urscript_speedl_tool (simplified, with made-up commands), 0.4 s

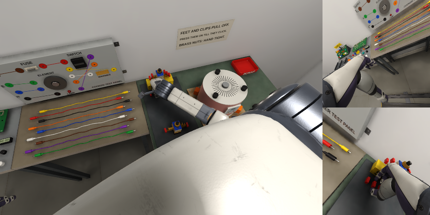R -33 718 504, -3 99 10, -29 -10 95, 14, tips 15 27 124, 15 67 126, 6 43 74, -10 40 66, -21 39 60. L -465 594 -56, 0 100 0, 56 0 -83, 96, tips 15 12 123, 21 -106 124, 4 -106 125, -13 -107 122, -28 -104 102. Base. Head -34 60. Camera 1527, 0 87 50, 100 0 0

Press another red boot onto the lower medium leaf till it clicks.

right: speedl(in_tool([0.000, 0.000, 0.000, 0.00, 0.00, 0.00]), a=5)
right: rq_move(239)
right: set_thumb([0.000, 0.013, 0.000])
right: set_index([0.000, -0.015, 0.000])
right: set_middle([0.000, 0.000, 0.000])
right: set_ring([0.000, 0.000, 0.000])
right: set_little([0.000, 0.000, 0.000])
left: speedl(in_tool([0.000, 0.000, 0.000, 0.00, 0.00, 0.00]), a=5)
left: rq_move(0)
left: set_thumb([0.000, 0.000, 0.000])
left: set_index([0.000, 0.000, 0.000])
left: set_middle([0.000, 0.000, 0.000])
left: set_ring([0.000, 0.000, 0.000])
left: set_little([0.000, 0.000, 0.000])
set_base([0.000, 0.000, 0.000])
set_head([0.00, 0.00])
